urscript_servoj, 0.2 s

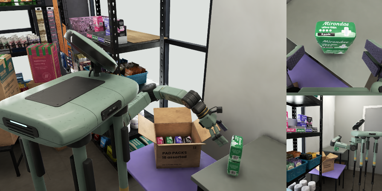R joints 4 99 70 120 103 69 -47, 411 -531 999, 7 -71 -70, -99 -12 1, 120. Torso joints 595. Base. Camera -610 -643 1641, 81 44 -40, 47 -88 -2
servoj([0.0671, 1.7305, 1.2223, 2.0867, 1.8048, 1.1988, -0.8140])
rq_move(1)
set_torso([0.595])
set_base([0.000, 0.000, 0.0000])

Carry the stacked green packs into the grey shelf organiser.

servoj([0.0025, 1.5921, 1.3182, 2.2100, 2.0534, 1.0773, -0.8378])
